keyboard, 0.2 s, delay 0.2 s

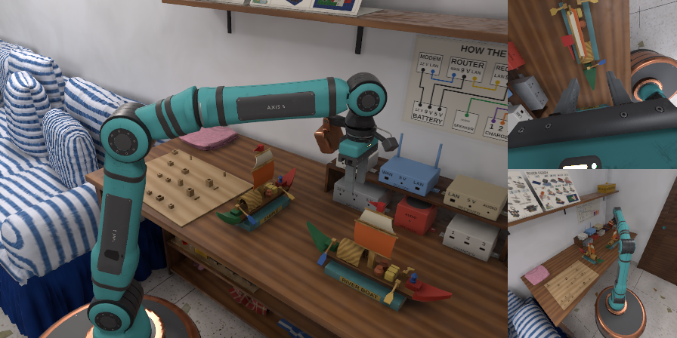R 247 515 867, 2 100 -1, -65 0 -76, 46. Base. Camera 1609, 0 48 88, 100 1 0

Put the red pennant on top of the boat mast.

> a33 r2 w8 z64
